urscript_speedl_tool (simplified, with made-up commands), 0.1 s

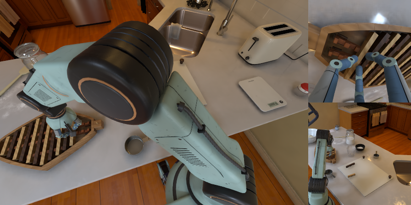R -381 535 188, -22 97 -5, -94 -23 -26, 23, tips 0 -13 149, 23 11 148, -18 9 146. Base. Camera 596, 0 86 52, 100 0 0

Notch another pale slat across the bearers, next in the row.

speedl(in_tool([0.003, 0.003, -0.015, -0.35, 0.06, 0.02]), a=5)
rq_move(223)
set_thumb([0.000, 0.009, -0.021])
set_index([0.000, 0.000, 0.000])
set_middle([0.000, 0.000, 0.000])
set_base([0.000, 0.000, 0.00])
